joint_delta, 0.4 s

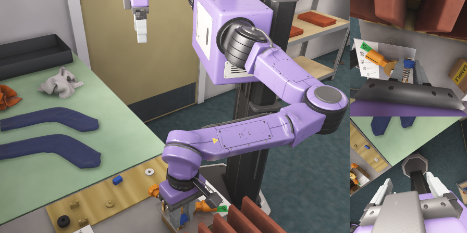R joints 135 8 81 94 102 105 -132, 349 66 364, 0 0 -100, 0 -100 0, 94. L joints 106 114 69 108 -66 -104 -38, 315 579 99, 1 2 -100, 92 40 2, 27. Torso joints 731. Base. Camera 420 1063 749, -15 -80 -58, -98 18 0

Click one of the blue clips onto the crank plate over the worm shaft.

R500496499493500504495500 L497496495495507501498473 T499 B500500500
